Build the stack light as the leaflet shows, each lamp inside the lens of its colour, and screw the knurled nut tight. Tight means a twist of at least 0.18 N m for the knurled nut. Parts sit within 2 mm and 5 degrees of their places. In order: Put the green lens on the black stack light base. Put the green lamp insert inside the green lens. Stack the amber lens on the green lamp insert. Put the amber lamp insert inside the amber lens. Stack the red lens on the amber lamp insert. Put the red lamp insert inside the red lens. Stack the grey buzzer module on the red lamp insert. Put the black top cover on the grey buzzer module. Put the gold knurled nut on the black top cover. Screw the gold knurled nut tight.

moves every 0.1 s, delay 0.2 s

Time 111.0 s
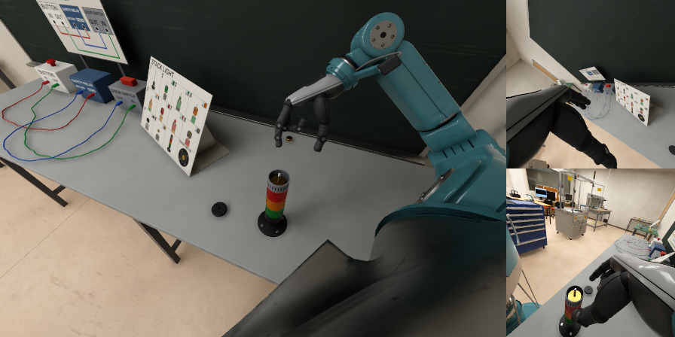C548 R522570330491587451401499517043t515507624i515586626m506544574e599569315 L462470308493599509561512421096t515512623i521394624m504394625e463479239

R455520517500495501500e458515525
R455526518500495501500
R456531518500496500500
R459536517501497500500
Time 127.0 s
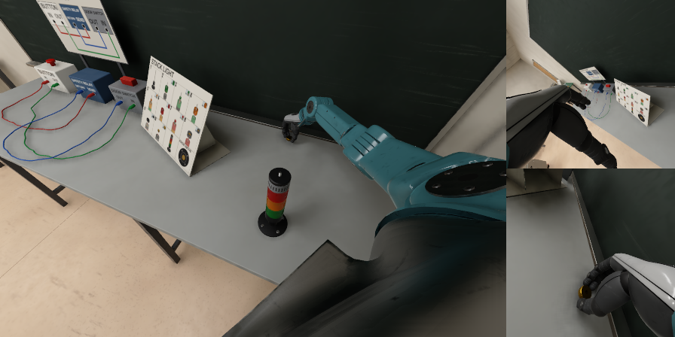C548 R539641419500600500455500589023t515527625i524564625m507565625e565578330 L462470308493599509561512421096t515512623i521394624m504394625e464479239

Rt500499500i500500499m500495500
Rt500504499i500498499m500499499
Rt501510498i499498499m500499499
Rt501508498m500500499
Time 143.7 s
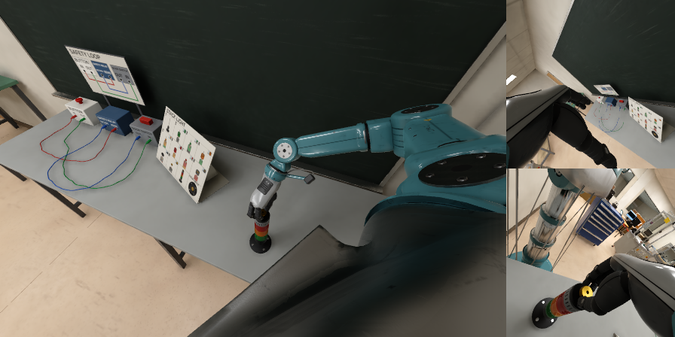C548 R507645332501600501420501439018t515529624i524562625m506563625e582564331 L463463306488598517560521423096t515512623i521394624m504394625e466477237

R500500501500535501500t501513496
R499500501500532500500i499493498e512502489
R499501501499531500500e512511486
R499501501500533501500t501511497i499494498m500495498e512517482
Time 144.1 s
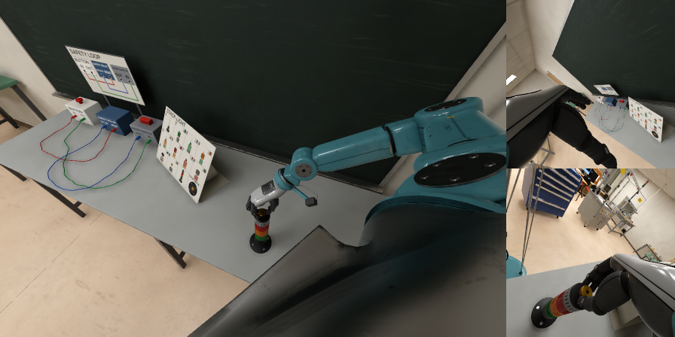C548 R508645332501600501400501491018t516530624i524562625m506563625e591559327 L463463306488598517560521423096t515512623i521394624m504394625e467477237

R500501501500536500500t501510498i499495499
R500501501501540500500t501511497i499495498
R500501502501546500500t502513497i499494498m500494498e500536476
R500500502501551500500
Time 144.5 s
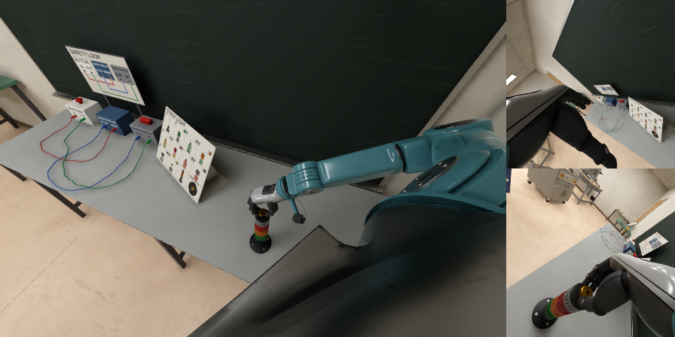C548 R507645332501600499408501539018t515529624i524562625m506563625e595565321 L463463306488598517560521423096t515512623i521394624m504394625e467477237

R501500502501554500500t502514496
R501501502501555500500
R501501502501554500500
R501500502500554499500e452548473
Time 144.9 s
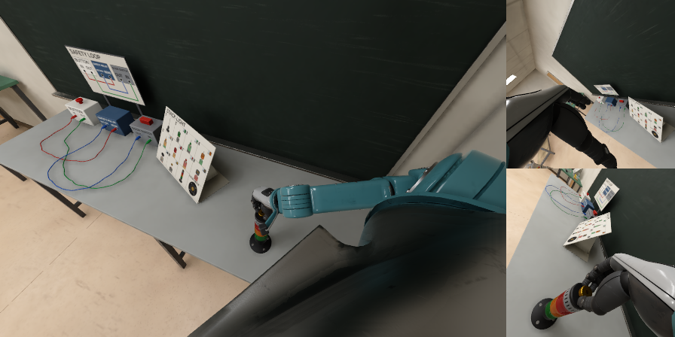C548 R508645332499600500469500595018t516529624i525562625m506562625e589589306 L463463306488598517560521423096t515512623i521394624m504394625e467477237

R501501502500554499500
R499500502501551499500e444535472
R499499502501540499500e443532453
R500500501500529499500e448525445 Le500500500
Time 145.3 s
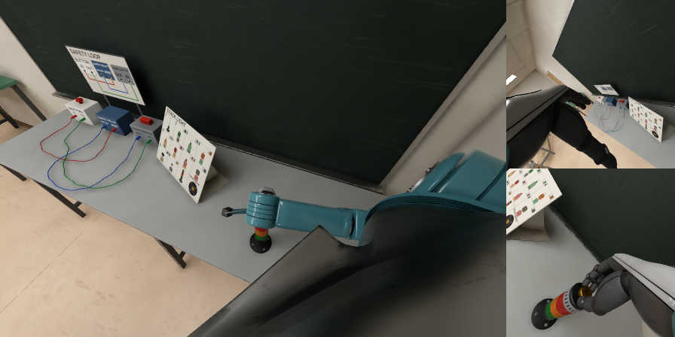C548 R508645332499600500536500593018t516528624i524561625m506561625e574604297 L463463306488598517560521423096t515512623i521394624m504394625e467477237

R501501500500516499500e466513464
R501501500
hold
hold
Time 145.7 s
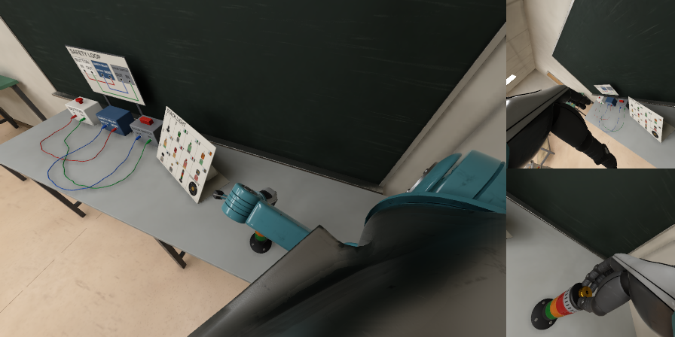C548 R508645332500600500567500574018t515528624i524561625m506562625e554614280 L463463306488598517560521423096t515512623i521394624m504394625e467477237

Rt501511497i499496499m500497499
R501500501500497500500t500504500i500499500m500499500
R500500500500488500500t500499500i500501500m500501500e511499498
R500501500500477500500t500499500m500502500e520498494
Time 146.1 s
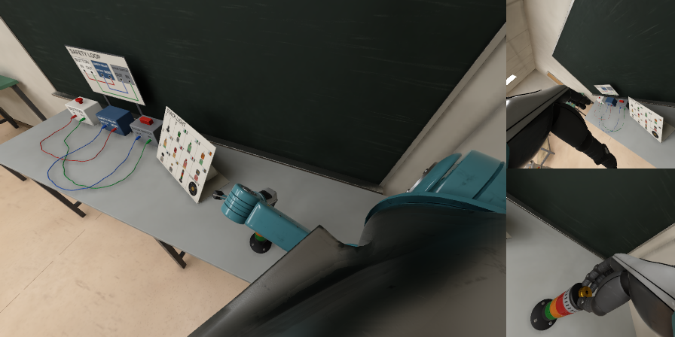C548 R508645332500600501566500575019t516528625i524561625m506561625e554614279 L463463306488598517560521423096t515512623i521394624m504394625e467477237

R500501500500462500500t499499500i500502500m500503500
R499500500500450500500t499499500i500503500m500503500
R499500499500445500500t499496499i500507500m500507500
R499500499499444500500
